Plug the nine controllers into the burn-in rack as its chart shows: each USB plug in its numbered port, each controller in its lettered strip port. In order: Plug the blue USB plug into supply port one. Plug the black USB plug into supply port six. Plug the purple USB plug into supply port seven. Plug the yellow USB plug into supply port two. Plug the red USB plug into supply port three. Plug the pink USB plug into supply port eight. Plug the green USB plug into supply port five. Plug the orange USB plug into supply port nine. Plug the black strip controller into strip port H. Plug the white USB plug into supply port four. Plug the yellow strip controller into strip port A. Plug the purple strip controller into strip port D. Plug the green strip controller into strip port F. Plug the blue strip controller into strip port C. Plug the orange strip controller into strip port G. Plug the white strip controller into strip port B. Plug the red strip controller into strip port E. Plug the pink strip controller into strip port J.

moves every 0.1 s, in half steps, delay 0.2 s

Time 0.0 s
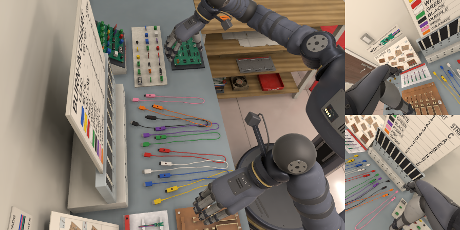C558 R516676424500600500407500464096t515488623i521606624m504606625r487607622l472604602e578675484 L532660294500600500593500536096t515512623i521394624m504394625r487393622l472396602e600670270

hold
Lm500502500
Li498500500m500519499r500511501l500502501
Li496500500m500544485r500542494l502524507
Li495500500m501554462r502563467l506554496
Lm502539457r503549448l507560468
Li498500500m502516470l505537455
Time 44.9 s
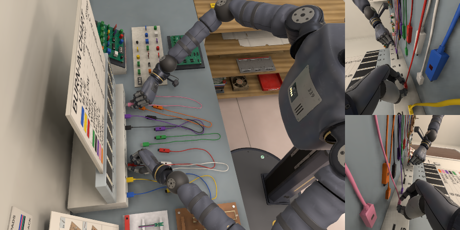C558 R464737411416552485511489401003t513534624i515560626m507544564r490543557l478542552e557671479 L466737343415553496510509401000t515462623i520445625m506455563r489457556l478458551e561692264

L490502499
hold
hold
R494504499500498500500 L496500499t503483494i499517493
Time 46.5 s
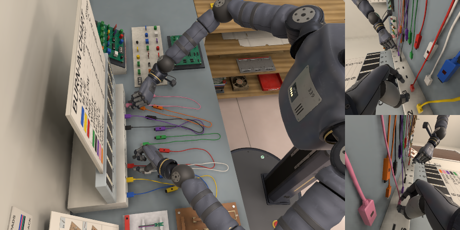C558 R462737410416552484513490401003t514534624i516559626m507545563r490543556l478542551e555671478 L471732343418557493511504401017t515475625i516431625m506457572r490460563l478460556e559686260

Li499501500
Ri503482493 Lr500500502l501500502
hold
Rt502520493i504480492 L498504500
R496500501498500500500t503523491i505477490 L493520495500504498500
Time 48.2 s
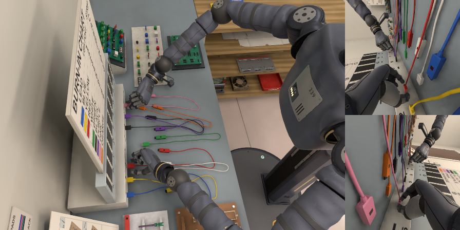C558 R460737410416551483513489401002t514535624i516559626m507545563r490543556l478542551e552671475 L470737342418558496508503400016t515475625i515431625m506457574r490460566l479460559e558686261

R480500499
hold
hold
hold
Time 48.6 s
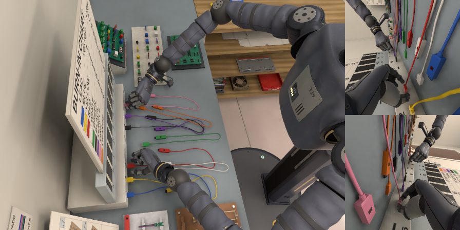C558 R459737410416551483513489401002t515535624i516559626m507545563r490543556l478542551e552671475 L470737342418558496508503400016t515475625i515431625m506457574r490460566l479460559e558686261

hold
hold
L494506499
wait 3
Lt500493500i500505500
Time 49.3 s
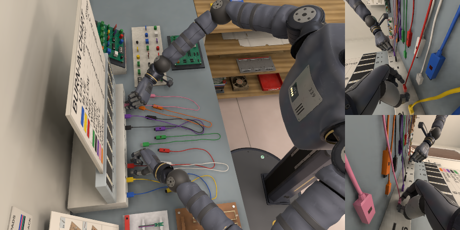C558 R459737410416551483513489401002t515535624i516559626m507545563r490543556l478542551e552671475 L469737342418558496508503400016t515475625i515431625m506457574r490460566l479460559e558686262

hold
Lt500494500i500505500
Lt500494499i500505500
Lt500494499i500505500
Lt500495500i501505500
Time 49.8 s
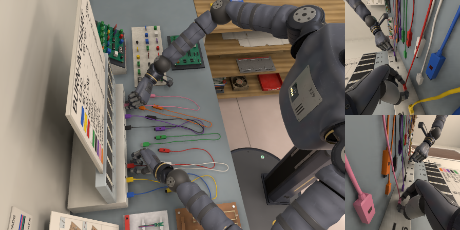C558 R459737410416551483513489401002t515535624i516559626m507545563r490543556l478542551e552671475 L469737342418558496508503400007t515468625i515437625m506457574r490460566l479460559e558686262

Lt500494498i501508498m500500499r500500499
Lt502484494i503517493m500500497r500500497l500500498
Lt503475489i505525488
Lt503474489m500500497r500500497l501500497
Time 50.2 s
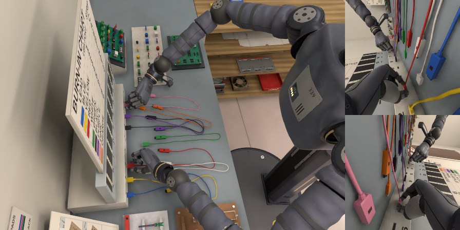C558 R459737410416551483513489401002t515535624i516559626m507545563r490543556l478542551e552671475 L469737342418558496508503400002t515466624i516440625m506456573r490460565l479460559e558686262

Rt500523491 Lt503474489i505525489m500500497r500500497
Lm500500497r500500497l501499498
Lm500500497r500500497l500500498
Lm500500497r500500497l500500498
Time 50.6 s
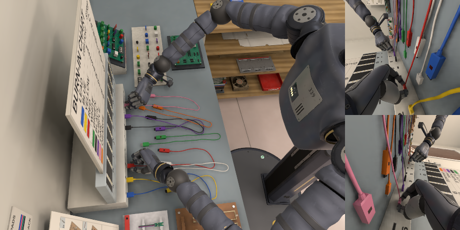C558 R459737410416551483513489401002t514535624i516559626m507545563r490543556l478542551e552671475 L469737342418558496508503400001t515465624i516440625m506456569r490460561l479460555e558686262

hold
Lm500500497r500499497l500499498
L496504501
L494504503500496500500m500500497l500499498
L495502505500492500500
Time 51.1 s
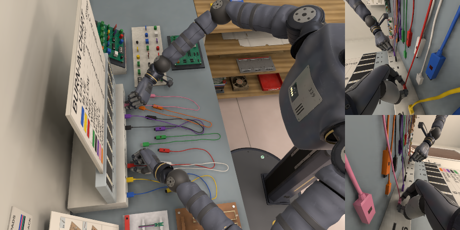C558 R459737410416551483513489401002t514535624i516559626m507545563r490543556l478542551e552671475 L469737342418558496508503400001t515465624i516440625m506456565r490459558l478459552e557686262

L492502503m500499498r500499499l500499499
L490504499
L486504498
L483502496r500498499
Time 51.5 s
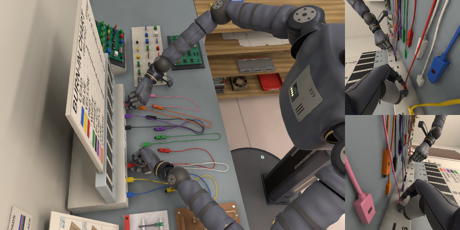C558 R459737410416551483513489401002t514535624i516559626m507545563r490543556l478542551e552671475 L469738343419558493511503401002t515465624i516440625m507455563r490458556l478458551e558688263

L481502497
L477502495
L475502495
L475504493
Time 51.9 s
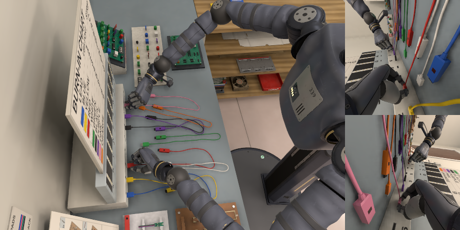C558 R459737410416551483513489401002t514535624i516559626m507545563r490543556l478542551e552671475 L468738343419558493511504401002t517464624i516440625m507455562r490457556l478458551e557688264

L477504493
L477504493
hold
L477504495
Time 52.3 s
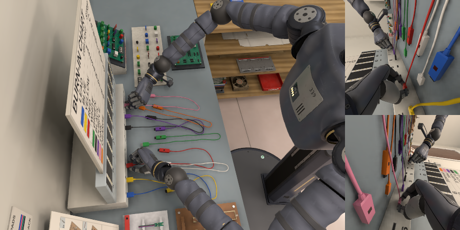C558 R459737410416551483513489401002t514535624i516559626m507545563r490543556l478542551e552671475 L467737343419558493511504401002t518464624i516440625m507455562r490457556l478458551e556687264

hold
Lt499475490
L481502495
hold
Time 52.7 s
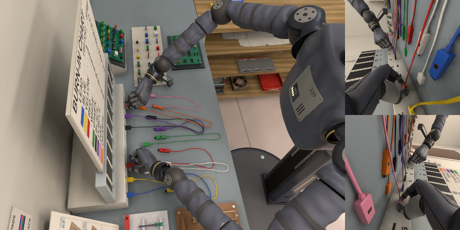C558 R459737410416551483513489401002t514535624i516559626m507545563r490543556l478542551e552671475 L467738343419558493511504401002t518464624i516441625m507455562r490457556l478458551e556687264

R488502500t500514495i503485495 L483504496t499484494i503516494
R496500501500500500500t500502499i501497499 L492504499500500500500t500497499i501503499
R502500500t500499500i499501500 L498502500t500501500i500499500
R504500499t500498500i499502500 L500502500t500502500i499497500
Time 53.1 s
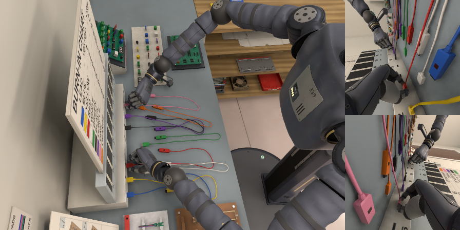C558 R459737410416551483513489401003t514534624i516559626m507545563r490543556l478542551e552671475 L467738343419558493511504401003t518466624i516440625m507455562r490457556l478458551e556687264

R508496503t500497500i499503500 L506498499t500503500i499496500
R519488503t500495500i499507499m500500502r500499501l500499501 L518490501
R527482502500504498500r500497503 L529480506i500499500
R529478502501518496500t501499500i500503499m500499507r500498506l500499504 L540468515t499502500i500499500m500501505r500502504l501502502
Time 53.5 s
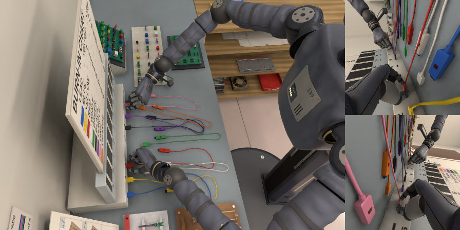C558 R460736410416551484513489401008t514531624i515562626m507545563r490543556l478542551e554670477 L467737343419558493511504401008t518469624i515437625m507455562r490457556l478458551e557687263

R531476502503528495500i500499500m500499504r500499504l501499503 L543466532t498502500m500501504r500501503l500501503
R535478507505532495500m500499506r500500503l501499506 L539480561498502500500m500501508r500502506l501502506e493516521
R533482518505532495500m499500505r500500502 L530498585m500500505r500501504l500501504e484528547
R526494527505534495500m499500505r500500502l501499504 L523506592r500500504l500500502e484536561
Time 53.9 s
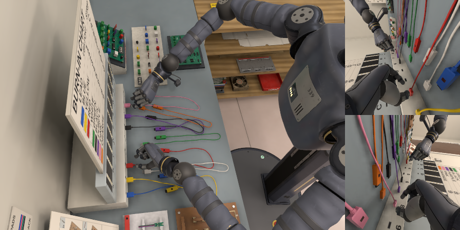C558 R466732411416554497498491400012t515529624i515566625m507544568r490540561l478540554e564674483 L476731348419558493511503401010t516471624i515435625m507456566r490458559l478459553e559689263

R516506526505532495500m500500502r500500502l500500502 L517514580m500500502r500500502l500500502e490534560
R508516513503526495500m500500501r500500502l500500501 L511522553m500500502r500500502
R502516502502518498500m500500501r500500502 L506522529m500500502r500500502
R502512500502510500500r500500502 L501514510m499500502r500500502l501500501
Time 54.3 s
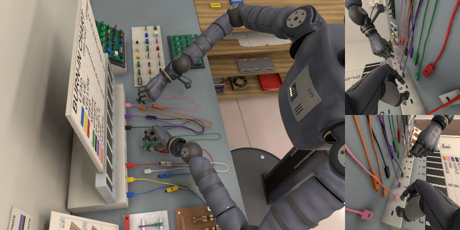C558 R472731417420557518474495403011t515529624i515566626m506543573r490540564l479539559e573684483 L481733366419558493510503401010t516471624i515435625m507457571r490459564l478460558e557696275

L503504504r500501501
R500500500500500500500 Lr500501501l500500501
L500500500m500500501
hold
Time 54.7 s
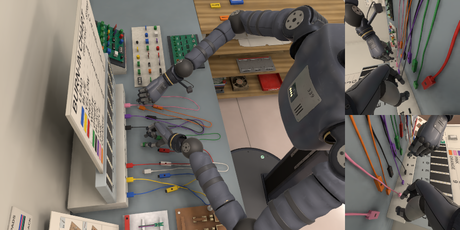C558 R472733417422558524468496405011t515529624i515566626m506543574r490540566l478539559e573687481 L481736369419558493510503401010t516471624i515435625m506457574r490460566l479461559e557698277

hold
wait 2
L502498500
L504496499
hold
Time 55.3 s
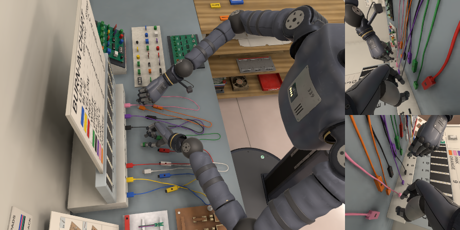C558 R472733417422558524468496405011t515529624i515566626m506543574r490540566l478539559e573687481 L481736369419558493510503401010t516471624i515435625m506457574r490460566l478461559e557697277

hold
hold
R515516504 L500514500502502502500
R525534507 L500530500
R521542505 L502540500
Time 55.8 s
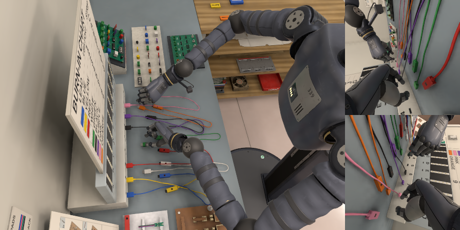C558 R472734417422558524468496405011t515529624i515566626m506543574r490540566l478539559e574688481 L481736368419558494510503401010t516471624i515435625m506457574r490460566l478461559e558698277

R508540499 L502542502
R500526484502498500500 L500536500500502500500
R496508470 L500526500
R495500466500500500500 L500516498500500500500
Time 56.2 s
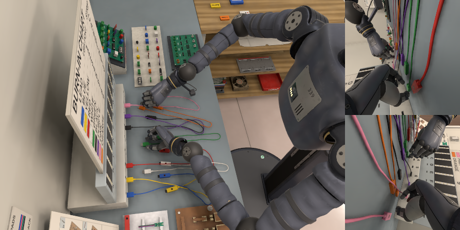C558 R476743417422558523469497405011t515529624i515566626m506543574r490540566l478539559e577692479 L482745369418557495508504400010t514471624i515435625m506457574r490460566l478461559e561702279

R498504470
R498518484
R499530496 Lt504501501
R500522500 Lt505501501i500499501
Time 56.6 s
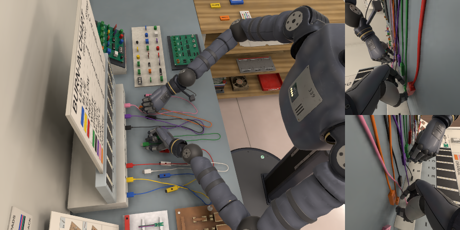C558 R475743411422557524469497405011t515529624i515565626m506543574r490540566l478539559e576696475 L482745369417556496508504400010t512471624i515435625m506457574r490460566l478461559e561702279

R500514502
Lt506501500
Rt503499501
Rt503503501i501495500 Lt505495500i501504500
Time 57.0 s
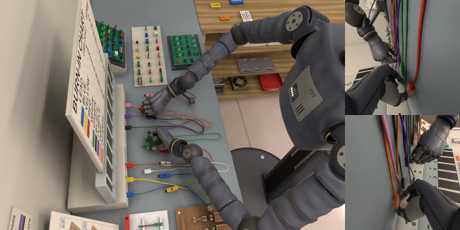C558 R475745411421557523469496405010t513529624i515565625m506543574r490540566l478539559e576697474 L482745369417556496508504400010t513471624i515436626m506457574r490460566l478461559e561702279

Rt503505500 Lt503495500i501505500
Rt503506500i501494500 Li501506500
R498514502t502507499i501492499 Lt502494500i501508500
Rt502506500i501491499 Li501509499
Rt502506500i501491499 Lt502495500i502510499
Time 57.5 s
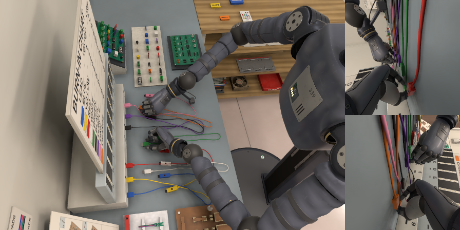C558 R475745410421557523469496405005t513533625i515563626m506543574r490540566l478539559e576697474 L482745369417556496508505400006t513468624i515438627m506457574r490460566l478461559e561702279

Rt502505499i501491498 Lt502495498i502511497
Rt503515495i503481494m500500498r500500498l500500498 Lt503487495i503519493m500500498r500500498l501500498
R499510504502500498500t504524491i505472489m500500497r500500497l501500497 L497512494t504479492i505526489m500500497r500500497
R499488506500492498500t504525490i505470488m500500497r500500497 L497488494500496498500t504477492i506528488m500500497l501500497
